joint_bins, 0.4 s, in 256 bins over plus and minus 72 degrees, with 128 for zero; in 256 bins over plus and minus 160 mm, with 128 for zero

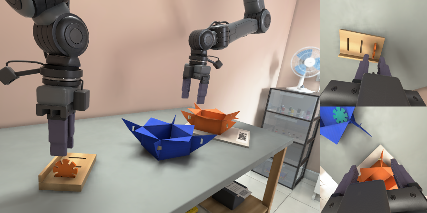R joints -31 32 -45 118 11 -75 -1, 116 -140 143, 0 0 -100, 70 -72 0, 80. L joints 27 49 -73 86 -49 -33 -54, 326 301 84, 0 0 -100, -31 95 0, 24. Torso joints 661. Base. Camera 69 624 270, 21 -95 -23, -97 -24 11

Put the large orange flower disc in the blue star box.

128 128 128 128 128 128 128 218 127 127 127 126 130 128 126 66 128 128 128 128
